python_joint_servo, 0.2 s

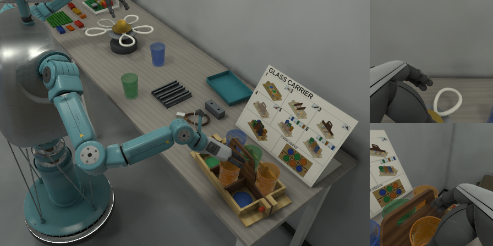R joints -21 60 44 95 43 -55 80, 437 -689 146, 59 12 -79, 20 -98 0, 96, tips 15 -9 124, 22 103 125, 4 103 126. L joints 47 52 -18 104 60 -68 59, 600 299 231, 22 -60 -77, -94 -34 0, 91, tips 15 6 124, 21 -99 126, 4 -100 125. Torso joints 259. Base. Camera -185 -1230 1086, 44 56 -70, 79 -61 1
right.servo_j([-0.359, 1.049, 0.762, 1.651, 0.749, -0.955, 1.399])
right.gripper.move(0.096)
right.move_thumb(0.015, -0.009, 0.124)
right.move_index(0.022, 0.103, 0.125)
right.move_middle(0.004, 0.103, 0.126)
left.servo_j([0.829, 0.908, -0.307, 1.809, 1.047, -1.185, 1.023])
left.gripper.move(0.091)
left.move_thumb(0.015, 0.006, 0.124)
left.move_index(0.021, -0.099, 0.126)
left.move_middle(0.004, -0.100, 0.125)
torso.move(0.259)
base.move(0.000, 0.000, 0.000)

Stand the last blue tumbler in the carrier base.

right.servo_j([-0.411, 1.007, 0.795, 1.833, 0.729, -1.022, 1.439])
right.move_index(0.021, 0.103, 0.125)
left.servo_j([0.825, 0.907, -0.308, 1.807, 1.046, -1.181, 1.021])
left.gripper.move(0.090)
torso.move(0.261)
